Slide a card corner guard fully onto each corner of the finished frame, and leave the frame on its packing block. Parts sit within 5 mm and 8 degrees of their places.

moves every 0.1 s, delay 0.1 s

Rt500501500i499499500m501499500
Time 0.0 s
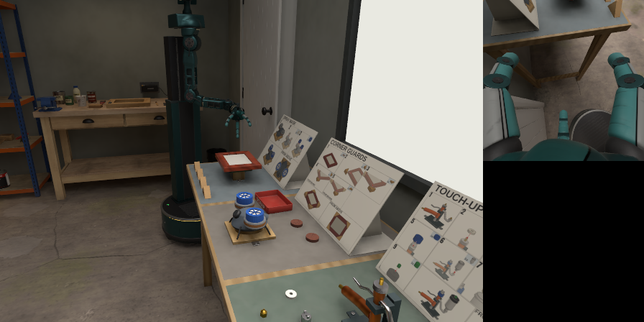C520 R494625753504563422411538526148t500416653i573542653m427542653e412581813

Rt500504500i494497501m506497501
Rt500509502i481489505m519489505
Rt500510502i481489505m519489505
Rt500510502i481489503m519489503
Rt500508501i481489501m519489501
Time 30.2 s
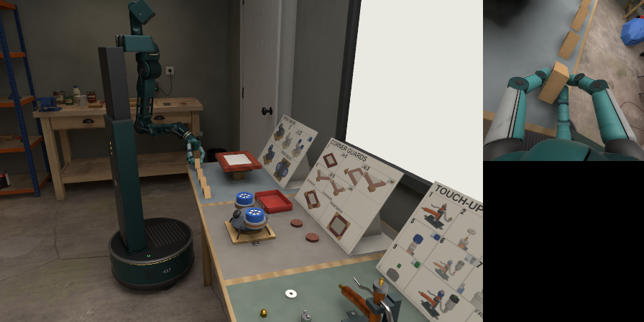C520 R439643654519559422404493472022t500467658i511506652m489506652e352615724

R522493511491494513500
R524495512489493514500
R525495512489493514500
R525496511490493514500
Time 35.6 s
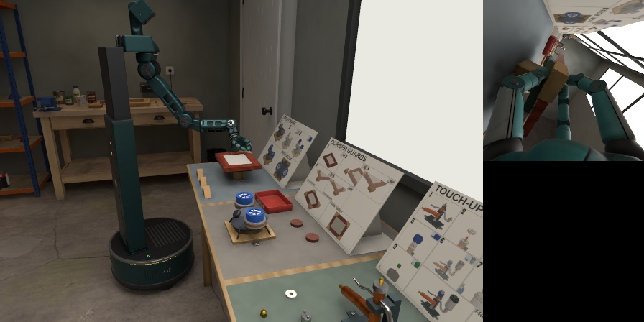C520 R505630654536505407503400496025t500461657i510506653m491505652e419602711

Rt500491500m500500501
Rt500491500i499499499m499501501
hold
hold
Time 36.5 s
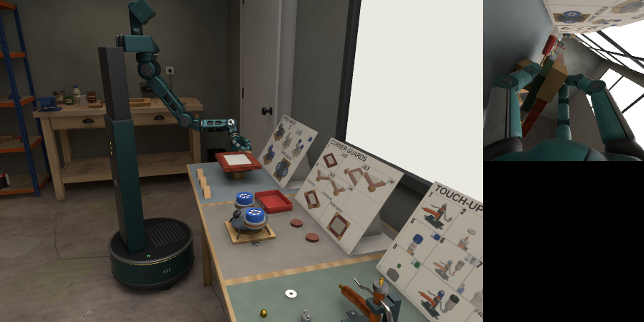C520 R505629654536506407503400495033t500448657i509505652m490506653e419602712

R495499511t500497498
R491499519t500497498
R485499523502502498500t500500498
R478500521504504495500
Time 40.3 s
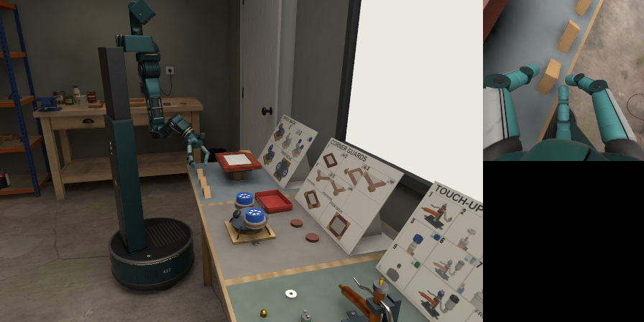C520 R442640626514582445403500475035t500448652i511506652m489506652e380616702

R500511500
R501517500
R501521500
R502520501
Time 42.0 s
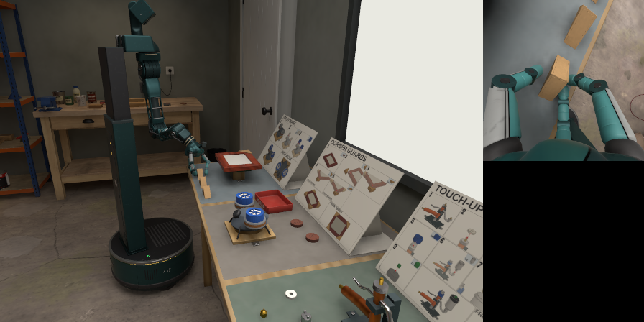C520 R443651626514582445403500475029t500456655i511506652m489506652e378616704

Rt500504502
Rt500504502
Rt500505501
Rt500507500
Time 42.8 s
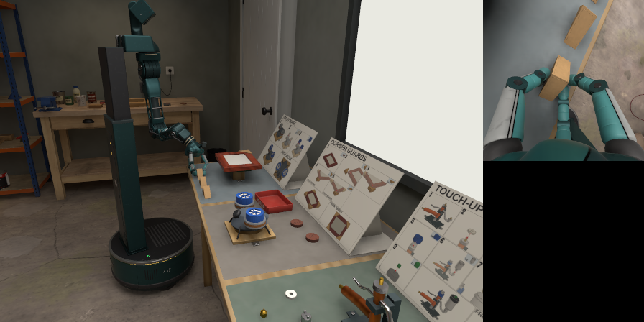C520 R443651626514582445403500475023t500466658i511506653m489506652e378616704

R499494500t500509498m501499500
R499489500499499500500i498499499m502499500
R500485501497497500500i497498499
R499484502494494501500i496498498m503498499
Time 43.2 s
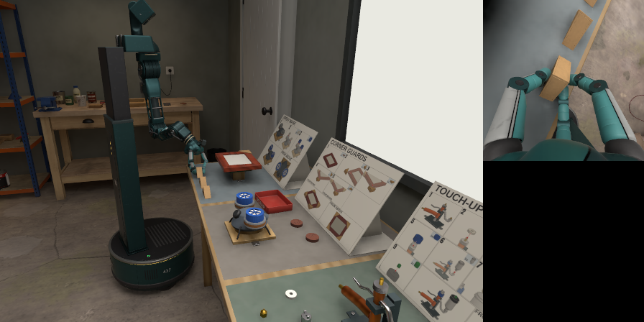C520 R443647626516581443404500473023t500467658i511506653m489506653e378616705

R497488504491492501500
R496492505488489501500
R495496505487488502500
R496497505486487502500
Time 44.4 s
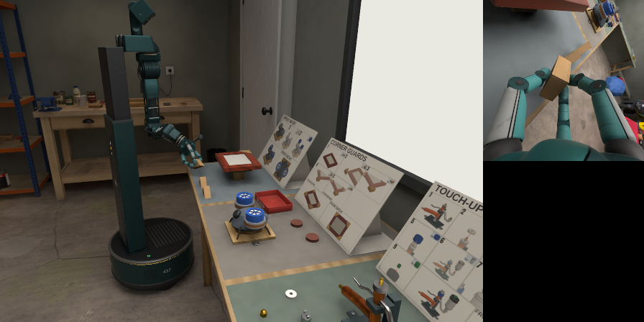C520 R441640631547544424430466437022t500467658i511506653m489506653e367617720

R500497505486487502500
R500498505486486502500
R500497505486487502500
R501498505486487502500
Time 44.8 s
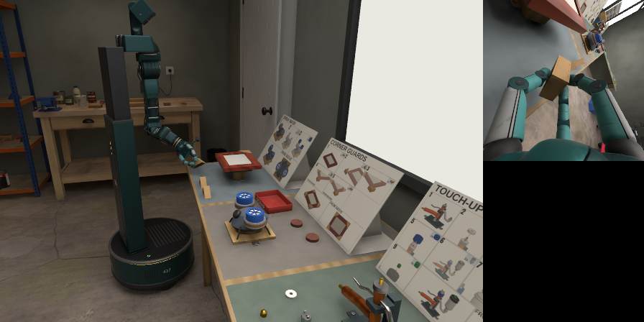C520 R441638634560531426444451433022t500467658i511506653m489506653e366617723

R501497505486487502500
R501497505486487502500
R502498506486487502500
R503498505486487502500
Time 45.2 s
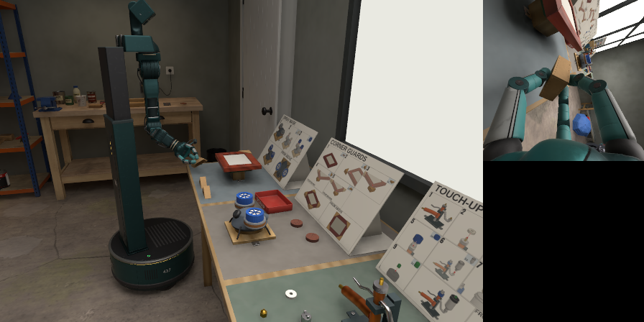C520 R442637636573518434458436436022t500467658i511506653m489506653e367617724

R503497505486486502500
R503497505486486502500
R504497505486487502500
R505497506486487502500
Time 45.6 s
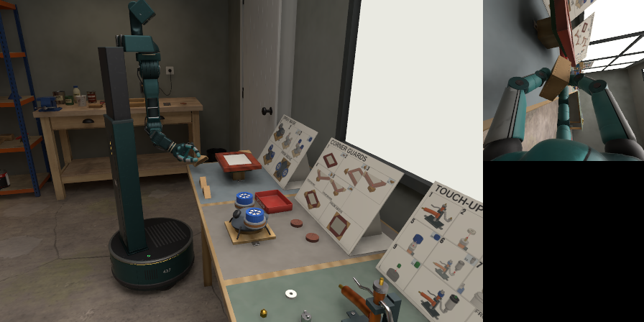C520 R444635639585507448473421444022t500467658i511506653m489506653e368617722

R505497506486487502500
R505496506486487502500
R505496505486487502500
R506497506486487502500
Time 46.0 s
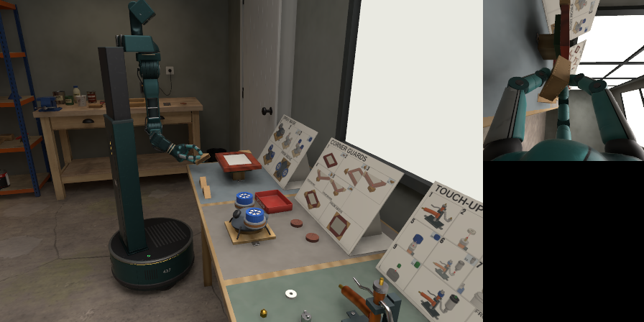C520 R446634642594501465485411458022t500467658i511506653m489506653e369617718

R507497506486487502500
R508497506486487502500
R508497506486487502500
R508496506486486502500
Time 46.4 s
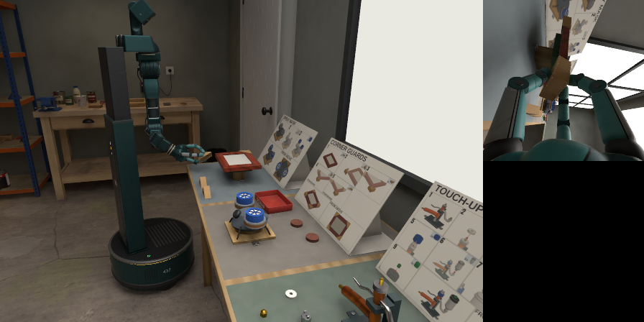C520 R450632645599498483494403474022t500467658i511506653m489506653e371617714

R508496506486486502500
R509496505486487502500
R510497505487488502500
R511497503489490501500
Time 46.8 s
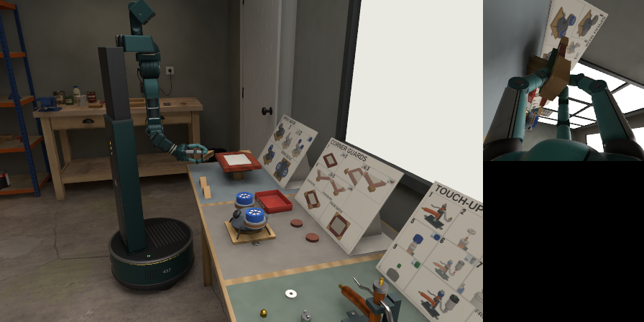C520 R453631648600500502500400493022t500467658i511506653m489506653e373617708

R513497500492492501500
R512498498495495501500
R509499497
R505500498499500500500
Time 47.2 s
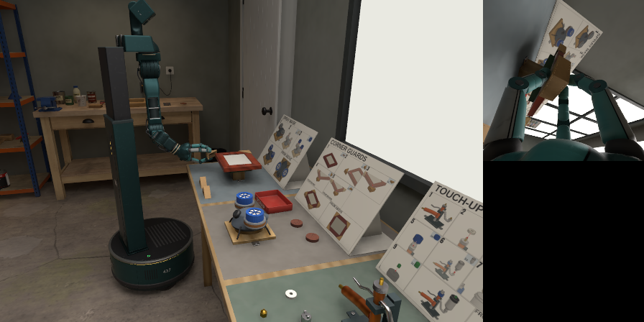C520 R458630647600501508501400499022t500467658i511506653m489506653e375616703

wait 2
R500500500
hold
R502500500499501501500
R504500499
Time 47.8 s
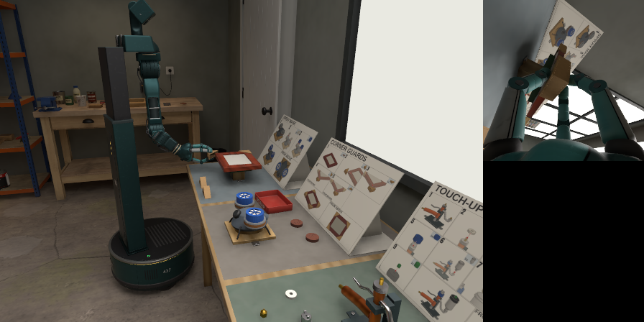C520 R458630647600501507501400500022t500467658i511506653m489506653e375616703

R507500497500501501500
R510500495
R513500493
R515500492
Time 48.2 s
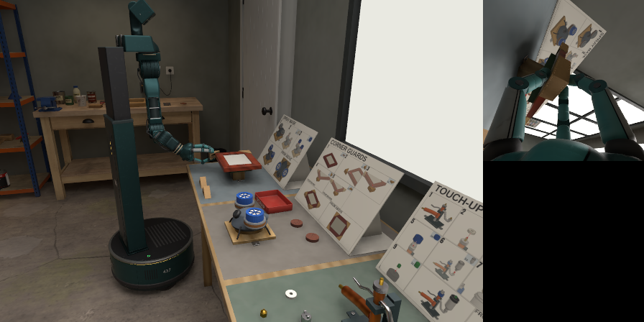C520 R462631645600502506502400500022t500467658i511506653m489506653e377616701

R515500491
R512500492
R509500495
R506500497
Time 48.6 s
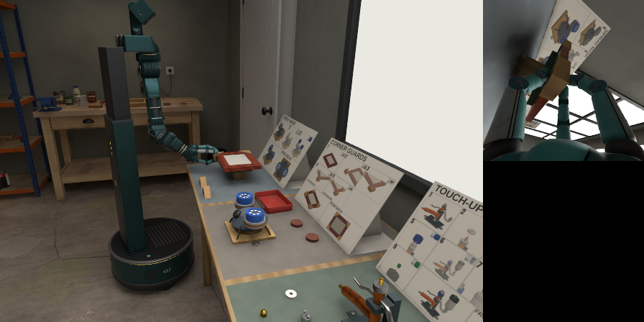C520 R467631642600502506502400500022t500467658i511506653m489506653e380615697

R504500497
hold
hold
hold
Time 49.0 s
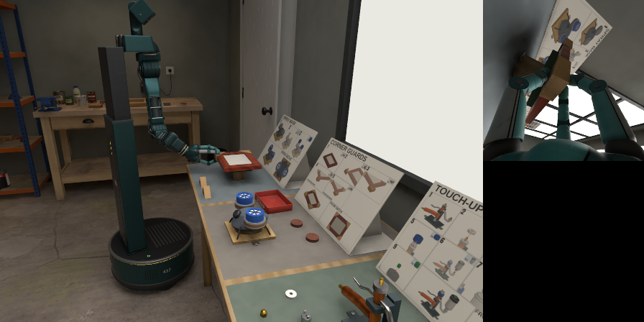C520 R468631641600502506502400500022t500467658i511506653m489506653e380615696

Rt500495499i499500500m500500499
hold
Rt500496499m499500499
Rt500493500i499499499
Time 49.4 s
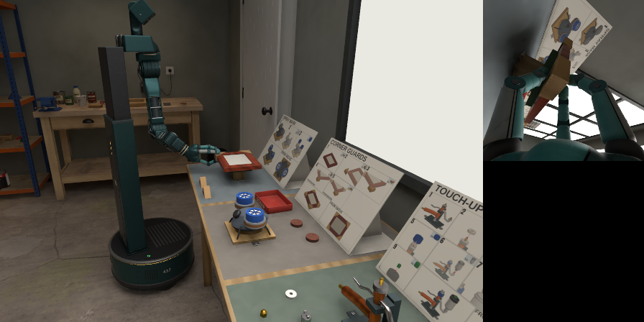C520 R469630641600502506502400500025t500462657i511506653m490506652e381615696

Rt500491500
R500500500t500491500i498499498m500500501
Rt500491500m501499501
hold
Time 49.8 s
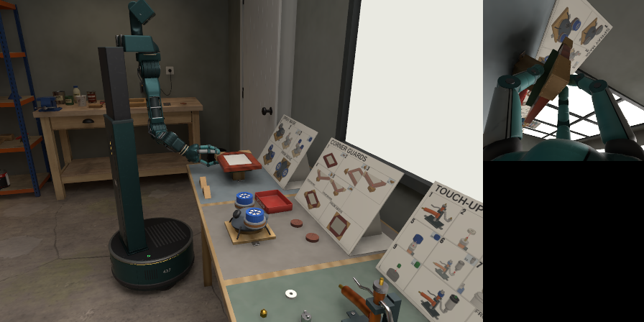C520 R469630641600502506502400500032t500452657i510506652m489506653e381615696

Rt500492499i500500501
Rt500493499m501499499
Rt500493499i499499501
Rt500492499
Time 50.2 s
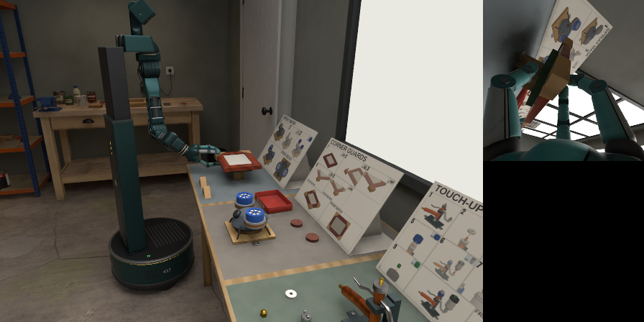C520 R468630641600502506502400500038t500443656i511506653m490506653e381615696

Rt500493498
R500497500i499499499m500500499
R500494500i500500499
R499494500m500500501
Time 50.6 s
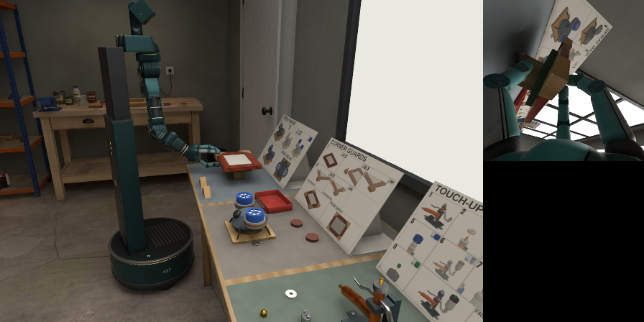C520 R468629641600502506502400500041t500436654i509505652m490506652e381615696

R496497500t500505500m500500501
R488499500t500506499
R480498501t500506500
R474497506498497500500t500506499
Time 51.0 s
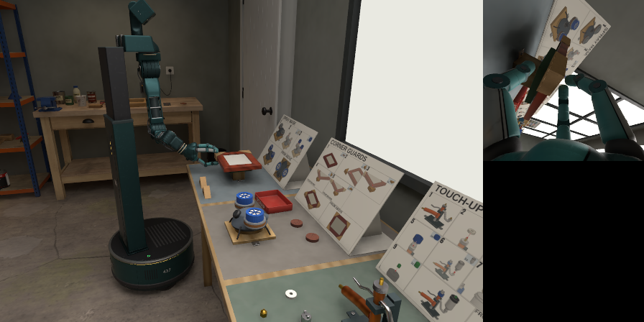C520 R464628641600502506502400500038t500442653i510506652m490506653e379615697

R473496515497494500500t500505499
R480494528495491501500t500504499
R488492540494487501500
R496490548493484501500t500501500
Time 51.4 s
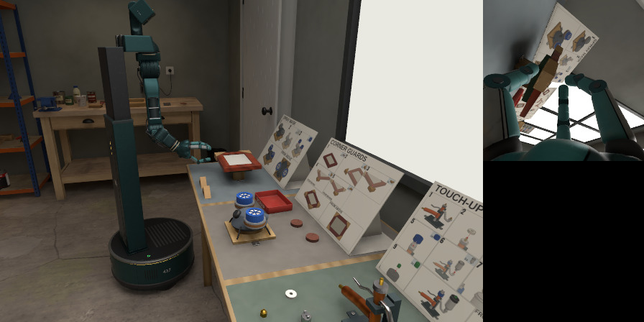C520 R455626652598504518503400507035t500447653i510506652m490506653e375616703

R500489551492483501500
R502488553491483500500
R504488552491483500500
R507488551492482500500
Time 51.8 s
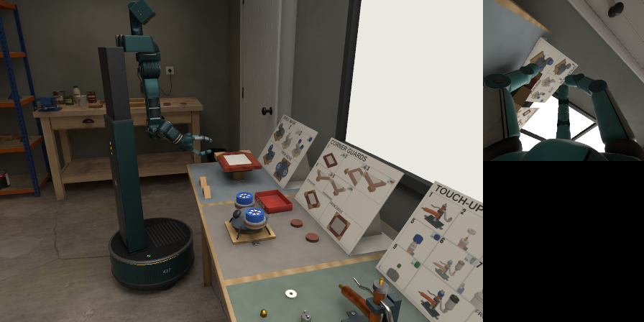C520 R456621677590510542501402521034t500448653i510506652m490506653e373617710

R509488551492482500500
R511488550492482499500
R512488550491482498500
R515487548491483498500
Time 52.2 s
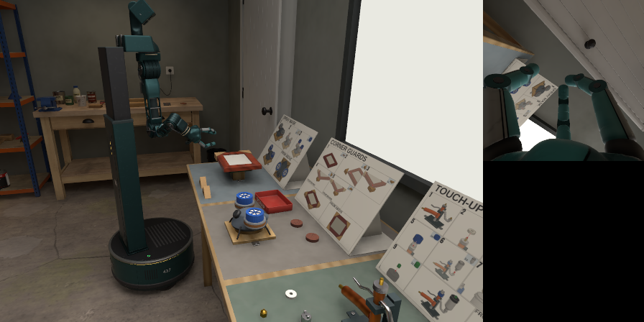C520 R460617696579515560494405531034t500448653i510506652m490506653e373617712

R517487548491483498500
R520487547492483498500
R522487547492482497500
R525487546492483496500
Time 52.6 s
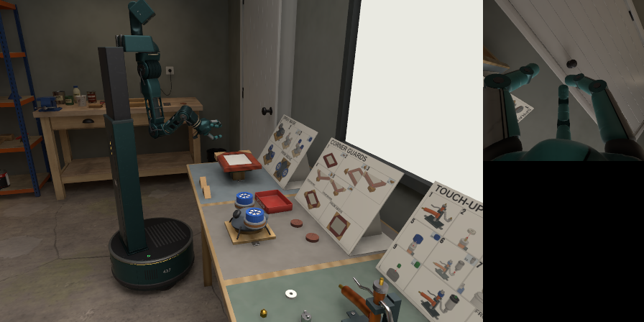C520 R468611716562521575482410540034t500448653i510506652m490506653e380617709

R527487544492483496500
R527488541493484496500
R525489536494486497500
R519492526495490498500
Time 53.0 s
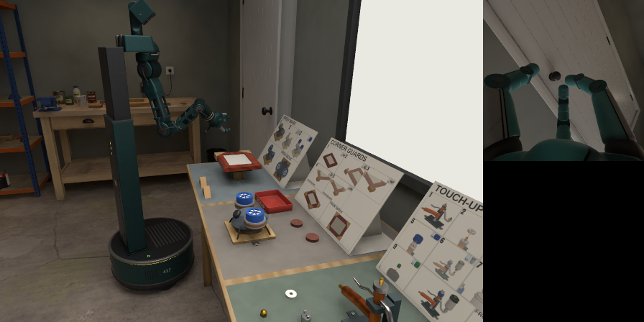C520 R479606735544527586467416543034t500448653i510506652m490506653e394614708

R513494516496494498500
R506497508
hold
hold
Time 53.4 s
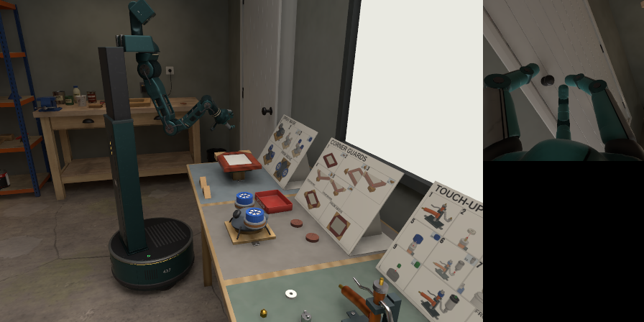C520 R481605738541529587464418544034t500448653i510506652m490506653e399612708

hold
R500500499
B500500498
B500500494
B500500488
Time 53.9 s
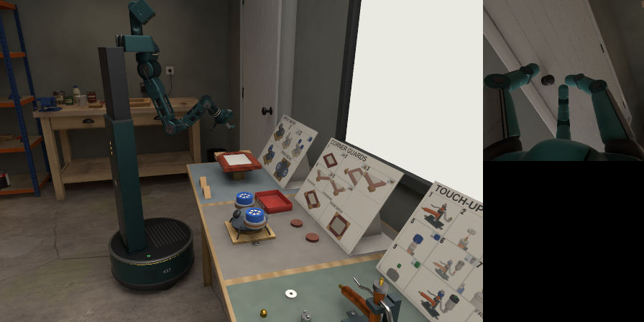C520 R481605738541529586465418544034t500448653i510506652m490506653e399612708

B500500482
B500500476
R500500499 B500500471
B500500467
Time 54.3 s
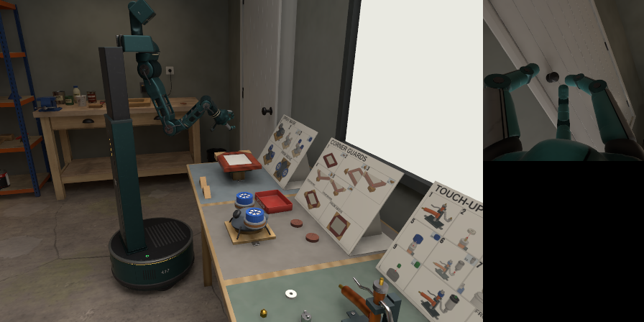C520 R483605729547529583468418547034t500448653i510506652m490506653e399612705

B500500463
B500500458
B500500453
R501500499 B500500448
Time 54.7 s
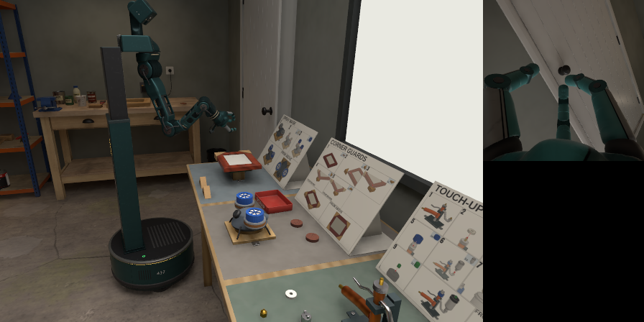C520 R485605716555529578472418550034t500448653i510506652m490506653e399612700

B500500444
B500500440
B500500436
B500500432
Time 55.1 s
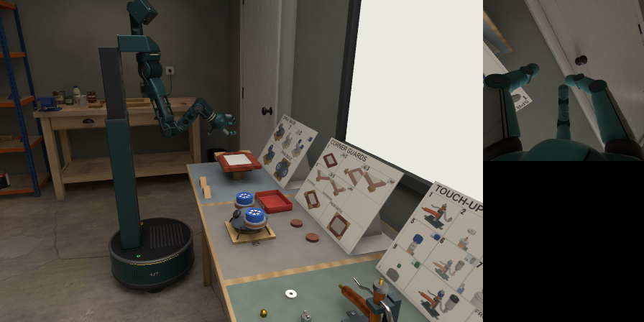C520 R485605691569529567482418554034t500448653i510506652m490506653e398612692

R499500500 B500500429
B500500426
B500500423
B500500421
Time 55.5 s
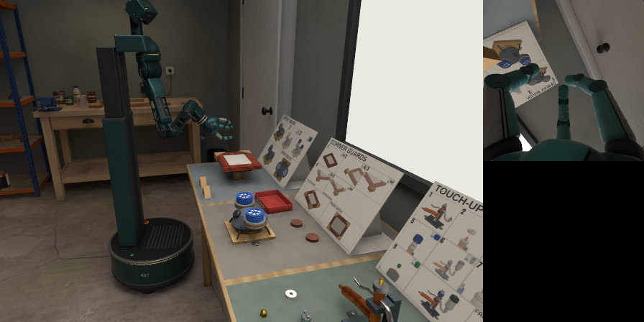C520 R480605667580529553492418556034t500448653i510506652m490506653e394612683

B500500418
B500500415
B500500413
R500500499 B500500412
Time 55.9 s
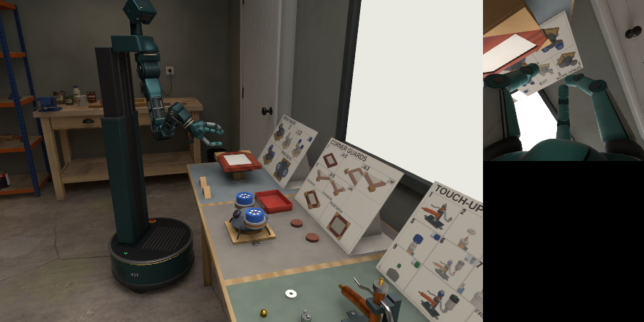C520 R468605638590529533506418556034t500448653i510506652m490506653e388612674

B500500410
B500500410
B500500409
B500500408
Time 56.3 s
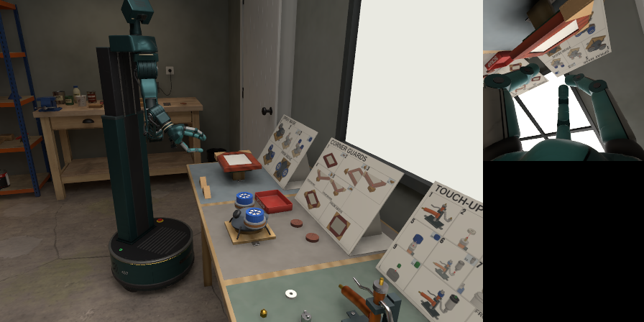C520 R447605611595529509520418553034t500448653i510506652m490506653e379612666

B500500407
B500500408
B500500410
B500500410
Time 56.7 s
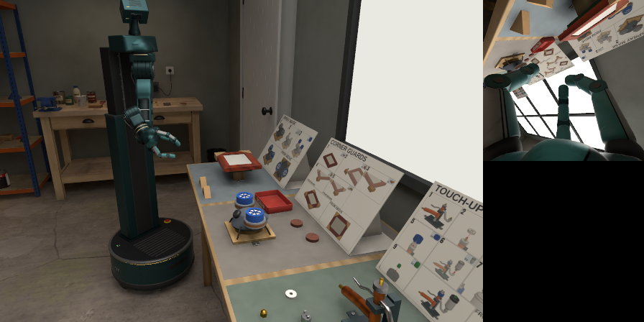C520 R420605590594529483533418546034t500448653i510506652m490506653e368612661

B500500410
B500500412
B500500414
B500500417
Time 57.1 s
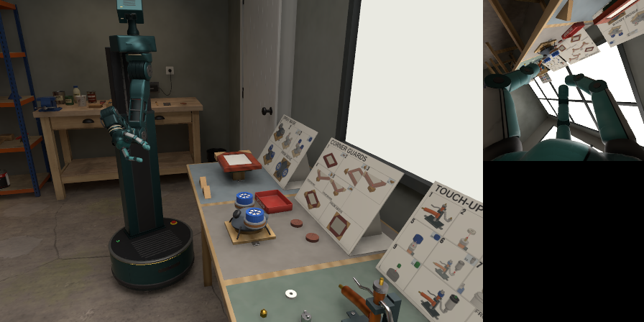C520 R385605576586529457545418535034t500448653i510506652m490506653e357612658

B500500418
B500500421
B500500423
B500500427
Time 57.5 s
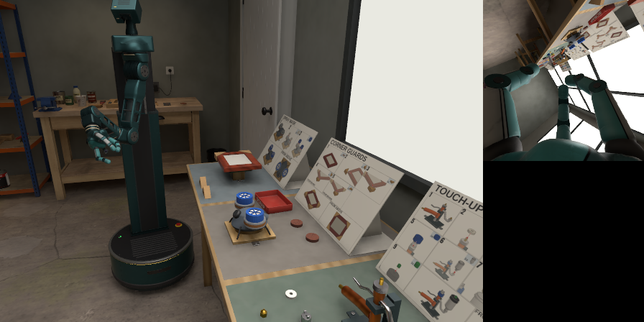C520 R358605572575529441551418525034t500448653i510506652m490506653e346612659

B500500431
R501500500 B500500434
B500500438
B500500441
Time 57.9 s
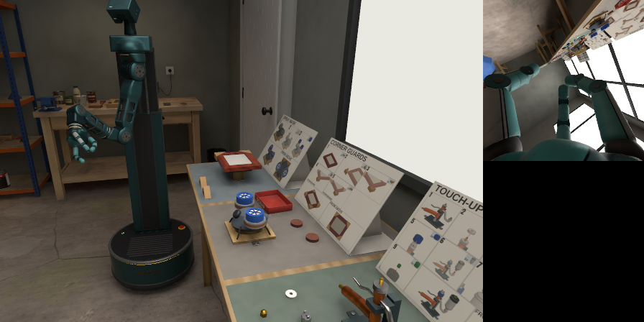C520 R329605574561529426555418513034t500448653i510506652m490506653e338612661

B500500446
B500500451
B500500455
R501500500 B500500459
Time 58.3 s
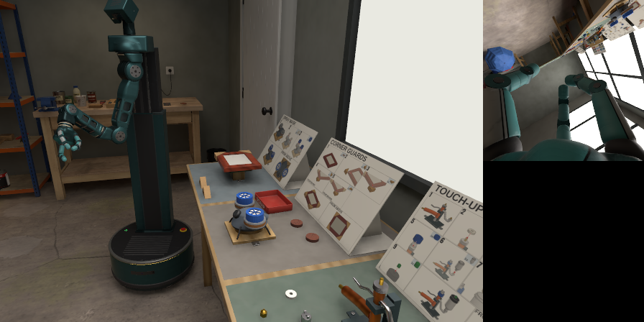C520 R311605579549529418557418505034t500448653i510506652m490506653e332612664

B500500464
B500500470
B500500475
B500500479
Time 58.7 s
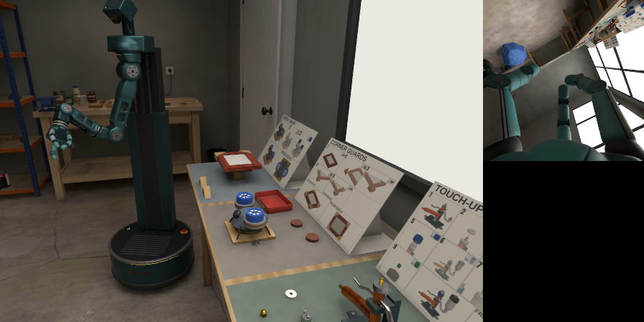C520 R300605583542529414557418500034t500448653i510506652m490506653e328612666

B500500484
R501500500 B500500490
B500500495
B502500499
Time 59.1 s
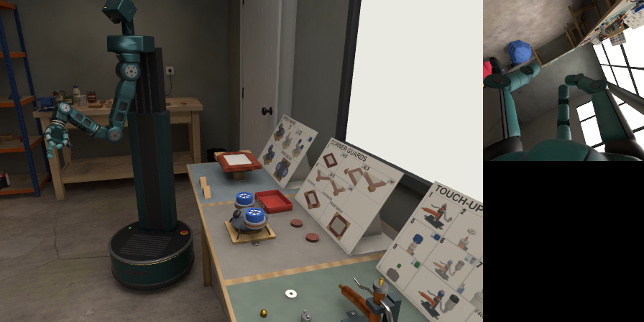C520 R296605585539529412557418498034t500448653i510506652m490506653e327612667

B505500502
R500500499 B511500505
B516500508
B522500510
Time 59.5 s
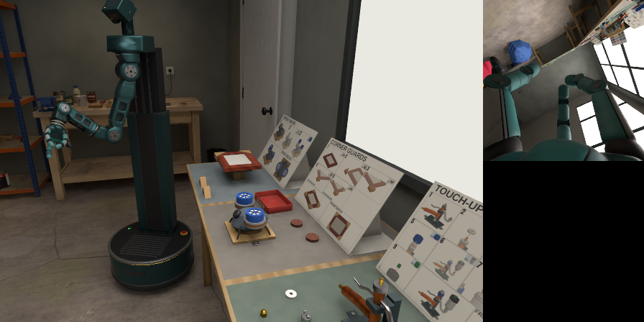C520 R296605583539529412557418498034t500448653i510506652m490506653e327612663

B527500512
B532501514
B536501516
B541501517
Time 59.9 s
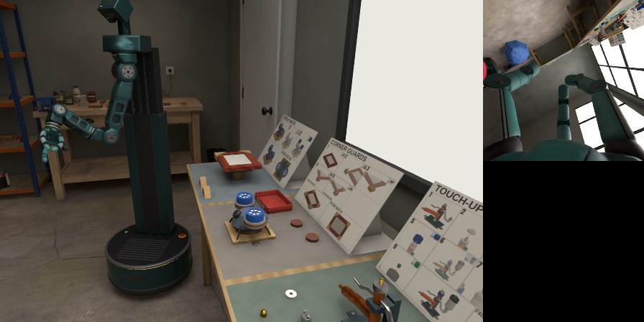C520 R299605569542529414557418501034t500448653i510506652m490506653e327612649

B546501518
B550501521
B554501522
R501500499 B558501524
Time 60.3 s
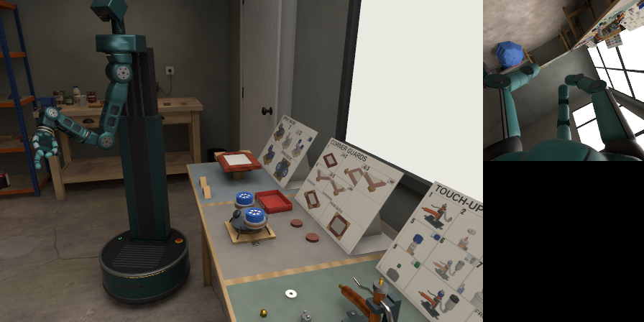C520 R305605543548529417557418504034t500448653i510506652m490506653e328612628

B562502526
R501500499500499500500 B565502528
B567502527
B570502528
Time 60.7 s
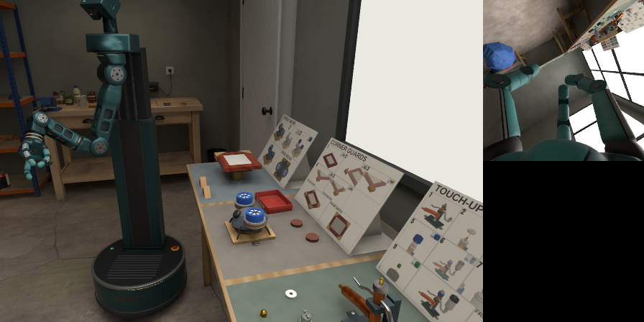C520 R314605518554529421556418508034t500448653i510506652m490506653e331612600

B572502530
B574502531
B576502531
B578502532
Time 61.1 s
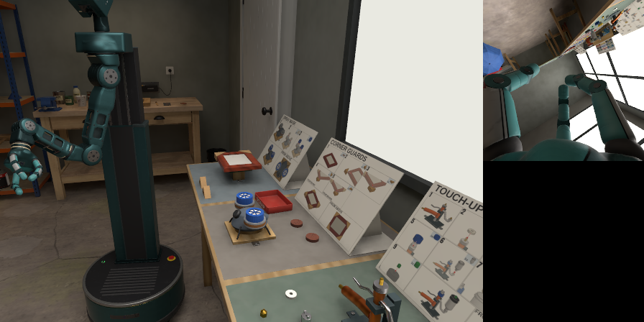C520 R327605485561529426555418513034t500448653i510506652m490506653e337612568

B579502533
B578503534
B578503534
B578503532
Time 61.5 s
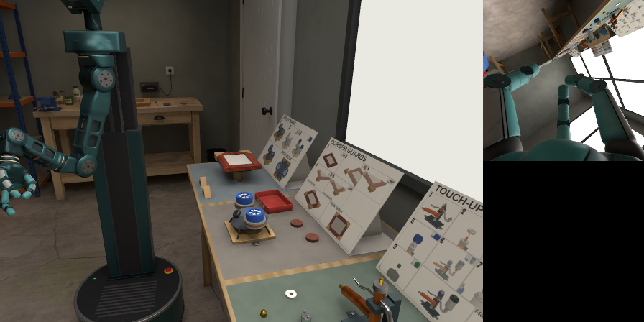C520 R348605447569529433553418519034t500448653i510506652m490506653e347612534

B578502530
B577502531
B576502532
B574503532
